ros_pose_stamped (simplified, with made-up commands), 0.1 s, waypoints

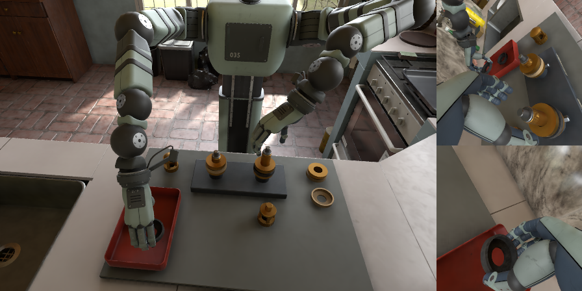R 709 -195 75, 1 0 -100, 96 27 1, 51, tips 13 8 105, 17 72 105, 3 71 105, -10 66 102. L 500 62 161, 0 0 -100, -43 90 0, 64, tips 12 -1 105, 18 -78 106, 3 -77 106, -11 -78 102. Base. Camera 994 -29 610, -73 -5 -69, -8 100 1
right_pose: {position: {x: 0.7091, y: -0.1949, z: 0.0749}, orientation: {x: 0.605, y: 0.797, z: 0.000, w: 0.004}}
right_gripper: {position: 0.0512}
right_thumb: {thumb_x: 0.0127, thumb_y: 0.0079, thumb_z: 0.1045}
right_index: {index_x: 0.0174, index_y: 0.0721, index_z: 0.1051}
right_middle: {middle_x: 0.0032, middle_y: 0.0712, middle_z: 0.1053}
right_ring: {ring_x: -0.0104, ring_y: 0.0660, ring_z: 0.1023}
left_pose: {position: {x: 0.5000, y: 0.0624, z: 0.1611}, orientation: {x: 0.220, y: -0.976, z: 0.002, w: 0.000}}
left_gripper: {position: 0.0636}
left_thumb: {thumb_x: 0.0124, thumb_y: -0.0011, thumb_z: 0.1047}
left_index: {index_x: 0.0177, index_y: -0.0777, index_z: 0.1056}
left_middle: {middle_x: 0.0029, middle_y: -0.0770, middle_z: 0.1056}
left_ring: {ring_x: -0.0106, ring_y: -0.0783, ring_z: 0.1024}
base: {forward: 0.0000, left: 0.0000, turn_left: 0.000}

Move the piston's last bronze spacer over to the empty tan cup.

right_pose: {position: {x: 0.7088, y: -0.1945, z: 0.0365}, orientation: {x: 0.600, y: 0.800, z: -0.001, w: 0.004}}
right_gripper: {position: 0.0374}
right_thumb: {thumb_x: 0.0137, thumb_y: 0.0250, thumb_z: 0.1025}
right_index: {index_x: 0.0169, index_y: 0.0614, index_z: 0.1044}
right_middle: {middle_x: 0.0031, middle_y: 0.0647, middle_z: 0.1045}
left_pose: {position: {x: 0.5002, y: 0.0642, z: 0.1275}, orientation: {x: 0.221, y: -0.975, z: 0.001, w: -0.001}}
left_thumb: {thumb_x: 0.0125, thumb_y: -0.0011, thumb_z: 0.1048}
left_index: {index_x: 0.0178, index_y: -0.0781, index_z: 0.1055}
left_middle: {middle_x: 0.0028, middle_y: -0.0773, middle_z: 0.1057}
left_ring: {ring_x: -0.0107, ring_y: -0.0785, ring_z: 0.1024}
base: {forward: 0.0008, left: -0.0002, turn_left: 0.000}
